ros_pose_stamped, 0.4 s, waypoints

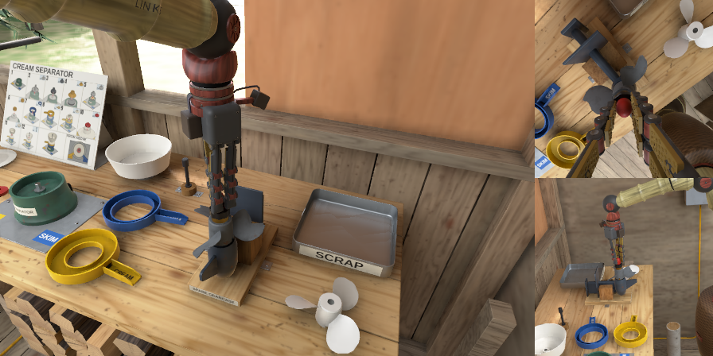R 542 -204 227, 0 0 -100, -83 -55 0, 22. Camera 71 -291 579, 83 0 -55, 2 -100 3
pose: {position: {x: 0.5416, y: -0.2039, z: 0.2270}, orientation: {x: -0.881, y: 0.473, z: 0.002, w: 0.000}}
gripper: {position: 0.0222}

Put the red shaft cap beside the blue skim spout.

pose: {position: {x: 0.5424, y: -0.2035, z: 0.2294}, orientation: {x: -0.881, y: 0.474, z: 0.002, w: 0.000}}
gripper: {position: 0.0128}
